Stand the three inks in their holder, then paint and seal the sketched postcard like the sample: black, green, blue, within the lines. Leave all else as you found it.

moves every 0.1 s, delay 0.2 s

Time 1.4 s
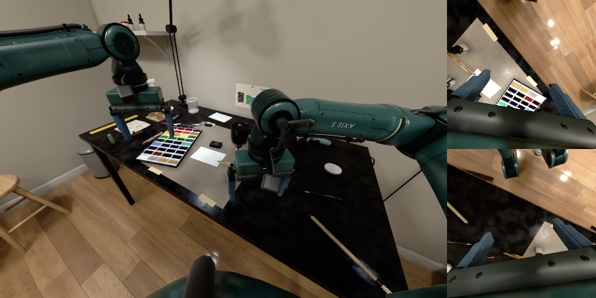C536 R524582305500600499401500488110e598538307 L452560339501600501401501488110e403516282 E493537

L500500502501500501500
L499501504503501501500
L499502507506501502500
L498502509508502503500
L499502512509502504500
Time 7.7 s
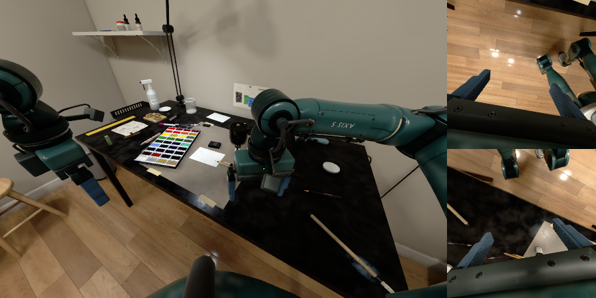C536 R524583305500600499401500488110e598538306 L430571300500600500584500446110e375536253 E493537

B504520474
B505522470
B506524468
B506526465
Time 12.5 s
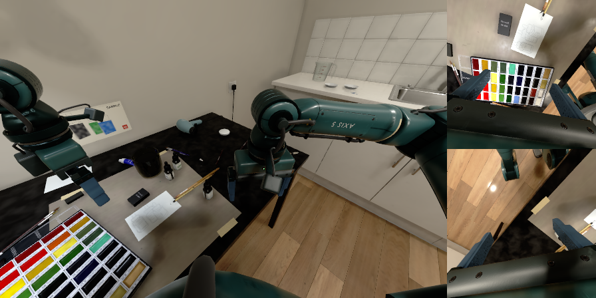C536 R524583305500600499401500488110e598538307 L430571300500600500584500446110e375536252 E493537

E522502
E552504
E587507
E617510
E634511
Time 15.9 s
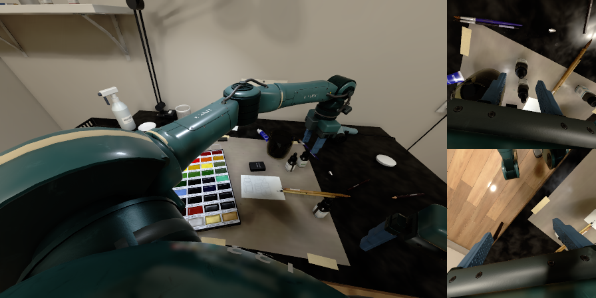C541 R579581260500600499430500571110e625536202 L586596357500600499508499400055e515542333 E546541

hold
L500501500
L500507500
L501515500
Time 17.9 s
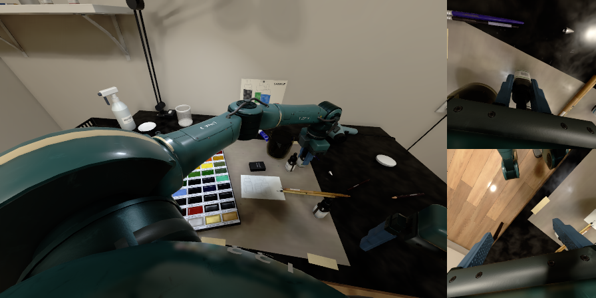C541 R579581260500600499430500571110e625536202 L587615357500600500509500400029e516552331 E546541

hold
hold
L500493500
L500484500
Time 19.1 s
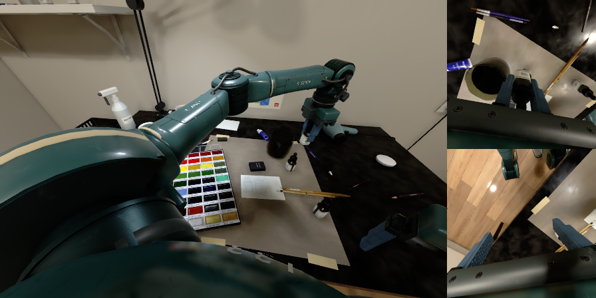C541 R579581260499600499430500571110e625536202 L575581360501600500518500402029e502536341 E546541

L440479513500488501500
L439484513499488501500
L438488513499487501500
L437490514499487500500
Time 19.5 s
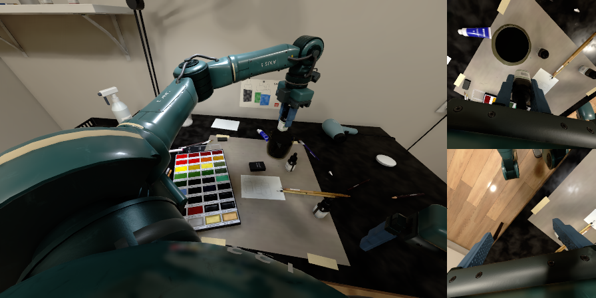C541 R579581260499600499430500571110e625536202 L552572365501600500534500406029e480533348 E546541

L438493514500488500500
L437495514500487501500
L437497514500487501500
L437498514499487501500
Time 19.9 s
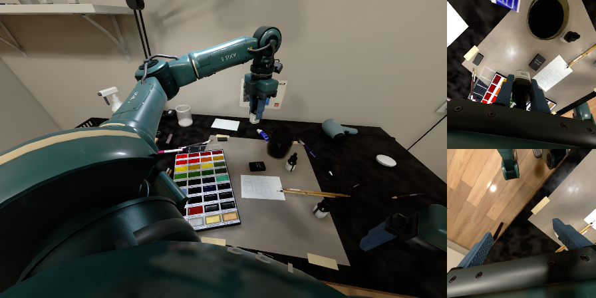C541 R579581260499600499430500571110e625536202 L529569369501600500549500413029e462533348 E546541

L437500514499487500500
L437501514500487500500
L438503514500488500500
L438504514500488501500
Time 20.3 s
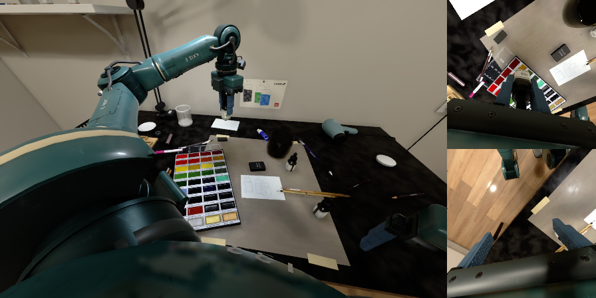C541 R579581260499600499430500571110e625536202 L503568375501600500564499424029e441536344 E546541

L437506514500487501500
L437507514500487501500
L439508514500488500500
L439510514500488500500
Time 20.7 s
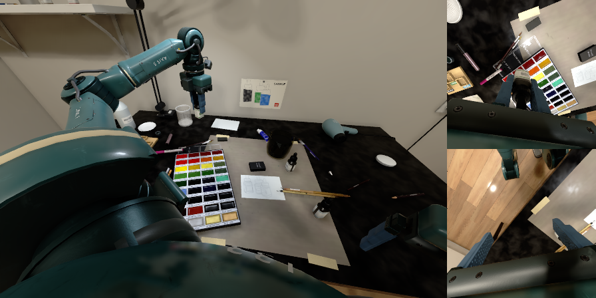C541 R579581260499600499430500571110e625536202 L474571381500600500579499438029e421540333 E546541

L439512514500487500500
L439513514500487501500e481506483
L439515514500487501500e484506485
Re501501500 L440517514500488500500e488506487
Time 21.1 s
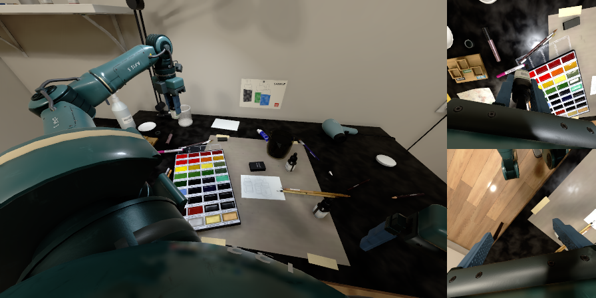C541 R579581260500600499430500571110e625536202 L448575387501600499589499454029e412542325 E546541

L441519513501488500500e491505489
L442522513501488501500
L443525513500488501500
L445527513500489501500
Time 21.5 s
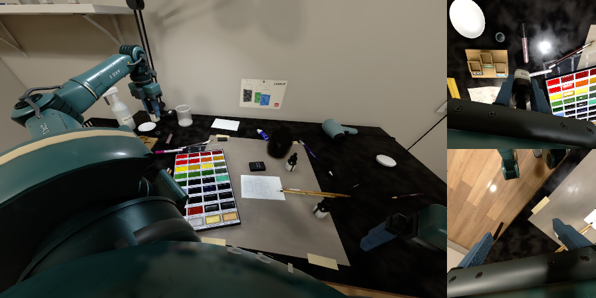C541 R579581260500600499430500571110e625536202 L423583392501600500595499470029e408544320 E546541

L452530511500490500500
L462531509501492500500
L477527506501495501500
L491519503
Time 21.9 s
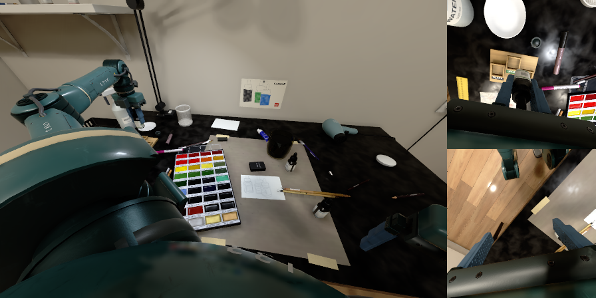C541 R579581260500600499430500571110e625536202 L403596396501600499599498484029e409544322 E546541

L499510501
hold
hold
hold
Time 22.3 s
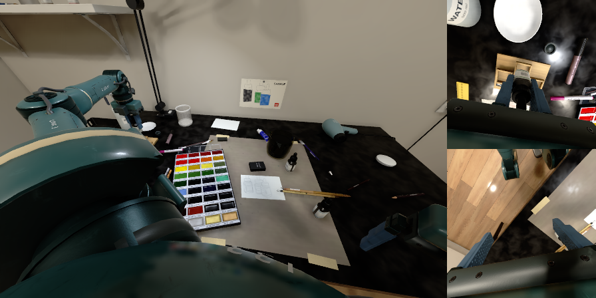C541 R579581260500600499430500571110e625536202 L401601397500600500599500486029e410544322 E546541

L501504498500499500500
L502510497
L501515496500499500500
L501517496500499499500
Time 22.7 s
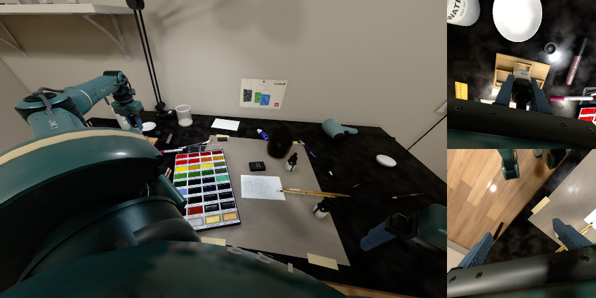C541 R579581260500600499430500571110e625536202 L401603397500600500599500487029e409544322 E546541

L500517498
L500514499
L501511500
L500511500
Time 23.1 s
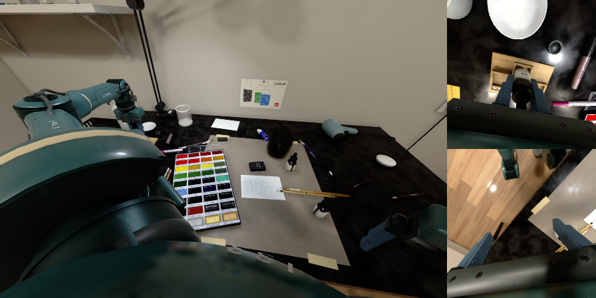C541 R579581260500600499430500571110e625536202 L401609396501600500599499488029e409544321 E546541

hold
L500511500499500500500
L500511499
hold
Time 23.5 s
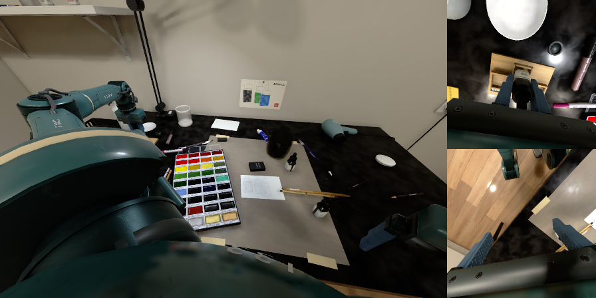C541 R579581260499600499430500571110e625537203 L401610396501600500599499488029e409544323 E546541

hold
L500507499
L500504499
L500501499
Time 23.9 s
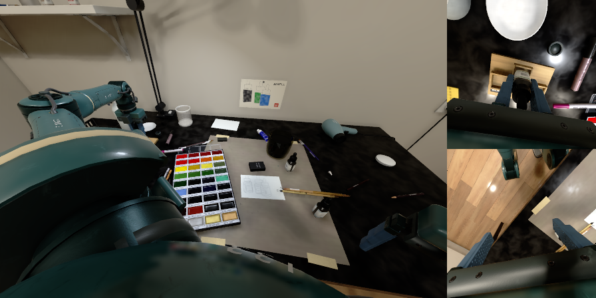C541 R579581260499600499430500571110e625537203 L401610397500600500599500488029e409544323 E546541

L500499499
L500498499
hold
hold
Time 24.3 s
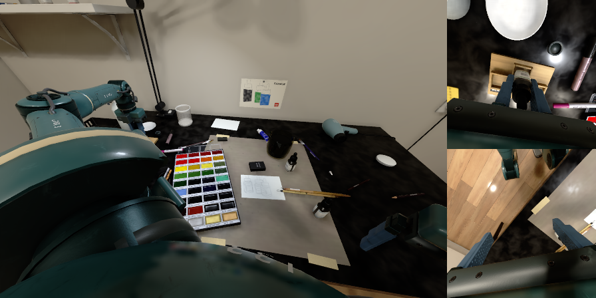C541 R579581260500600499430500571110e625536202 L401609396501600500599499488029e409544322 E546541

hold
hold
L500499501
L501499502
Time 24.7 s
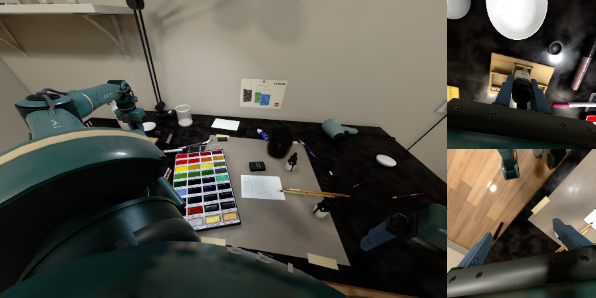C541 R579581260500600499430500571110e625536202 L401609396501600500599499488029e409544322 E546541

L501499502
L500501501
L499503500
L500505500
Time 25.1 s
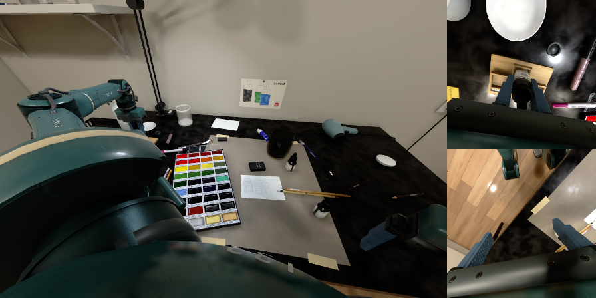C541 R579581260500600499430500571110e625536202 L402609396501600500599499488029e410544322 E546541

L501505500
L500505500
L500505500
L500505500
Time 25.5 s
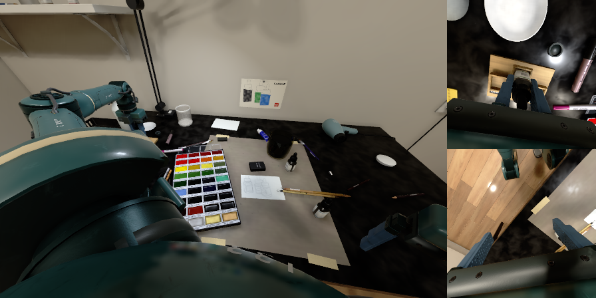C541 R579581260500600499430500571110e625536202 L402611396501600500599499488029e410544323 E546541

hold
hold
L500501500500501500513
hold
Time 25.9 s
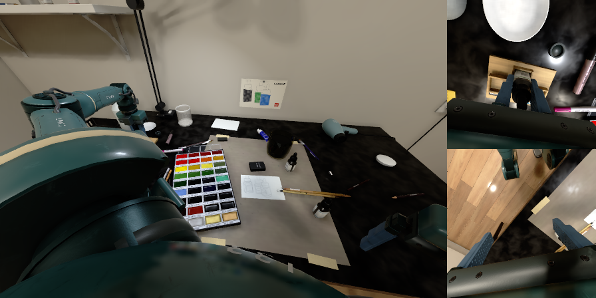C541 R579581260500600499430500571110e625536202 L402612396501600500599499488029e410544323 E546541

L500500500500500500500
hold
L500499500
L500493500
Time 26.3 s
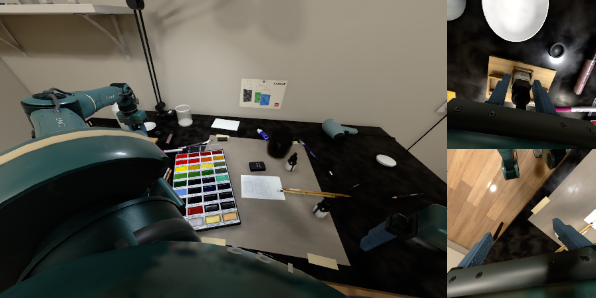C541 R579581260500600499430500571110e625536202 L402612396500600500599500487042e410544323 E546541

L500484500
L500469500
L502456499500500500513e498501496
L510449497e496502495
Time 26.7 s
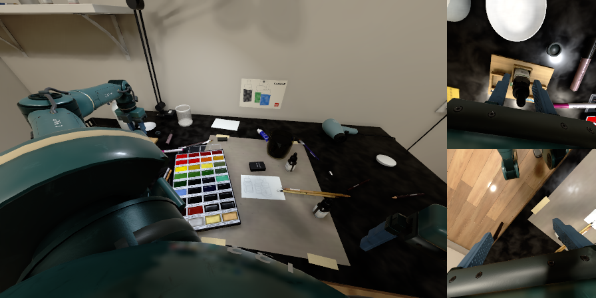C541 R579581260500600499430500571110e625536202 L402608396501600500599499487042e410544322 E546541

L522451494500499500500
L539464489500498500500
L553478485
L560488483499498500500
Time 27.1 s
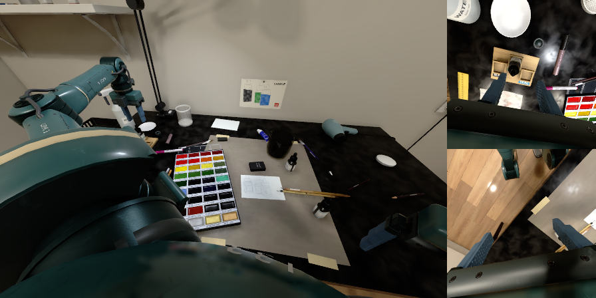C541 R579581260500600499430500571110e625536202 L408588395501600500599499488055e408544320 E546541

L563491483499498500500
L563494483499497500500
L564495482499497499500
L565497482
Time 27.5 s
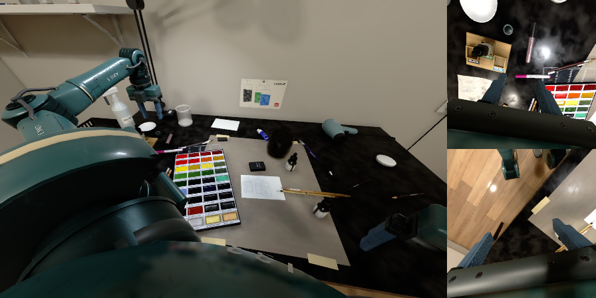C541 R579581260500600499430500571110e625536202 L435582387500600500600500492055e407544319 E546541

L563498482500498499500
L564498482500498499500
L563498483499497499500
L563499483
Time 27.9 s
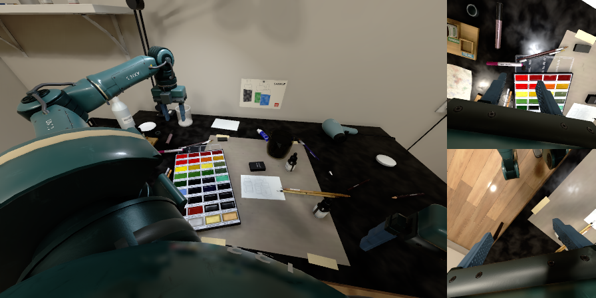C541 R579581260500600499430500571110e625536202 L461581380500600501600500495055e412542325 E546541

L562500483500498500500
Re499500500 L562501483500498500500e532493523
L562501483500498500500
L561501484500497499500
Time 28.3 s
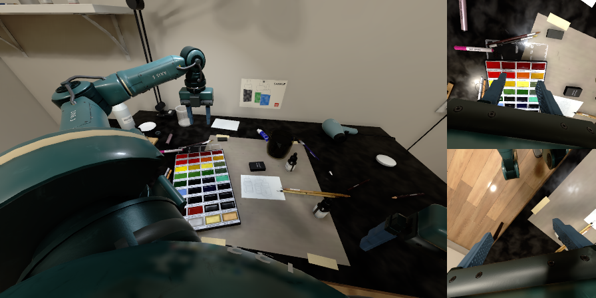C541 R579581260500600499430500571110e625536202 L484581374500600500600500498055e420541332 E546541

L562503483
L563503483500498499500
L562503483500497500500
L562505483e553494513
